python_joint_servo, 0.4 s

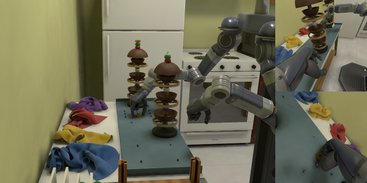R joints 43 40 -68 80 35 -59 2, 571 -162 28, 0 0 -100, 93 38 0, 26, tips 15 19 124, 15 75 125, 7 43 74, -10 40 66, -21 39 60. L joints 85 37 -71 108 81 -97 -22, 354 217 140, -29 -30 -91, -72 70 0, 19, tips 15 -23 125, 16 -71 125, 6 -43 74, -10 -40 66, -22 -39 60. Torso joints 622. Base. Camera 747 1347 601, -11 -95 -28, -99 11 1
right.servo_j([0.747, 0.696, -1.186, 1.405, 0.617, -1.038, 0.041])
right.gripper.move(0.026)
right.move_thumb(0.015, 0.019, 0.124)
right.move_index(0.015, 0.075, 0.125)
right.move_middle(0.007, 0.043, 0.074)
right.move_ring(-0.010, 0.040, 0.066)
right.move_little(-0.021, 0.039, 0.060)
left.servo_j([1.484, 0.647, -1.244, 1.883, 1.410, -1.690, -0.392])
left.gripper.move(0.019)
left.move_thumb(0.015, -0.023, 0.125)
left.move_index(0.016, -0.071, 0.125)
left.move_middle(0.006, -0.043, 0.074)
left.move_ring(-0.010, -0.040, 0.066)
left.move_little(-0.022, -0.039, 0.060)
torso.move(0.622)
base.move(0.000, 0.000, 0.000)

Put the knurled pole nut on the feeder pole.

right.servo_j([0.748, 0.694, -1.186, 1.404, 0.614, -1.035, 0.040])
right.gripper.move(0.020)
right.move_thumb(0.015, 0.024, 0.124)
right.move_index(0.015, 0.071, 0.125)
right.move_middle(0.007, 0.043, 0.073)
left.move_index(0.015, -0.071, 0.125)
left.move_little(-0.021, -0.039, 0.060)
